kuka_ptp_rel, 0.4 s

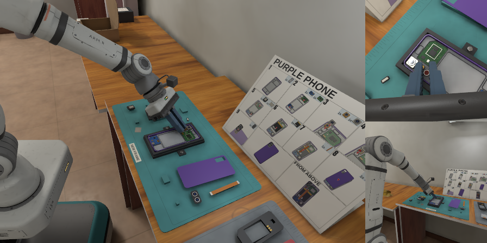R joints -21 10 117 -56 35 90, 590 85 29, 60 -29 -75, -46 -89 -2, 9. Torso joints 280. Base. Camera 529 -441 513, 9 75 -66, 100 -7 6

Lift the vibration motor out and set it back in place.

PTP_REL {A1 -0.07, A2 -0.69, A3 -0.37, A4 1.16, A5 0.62, A6 -1.38}
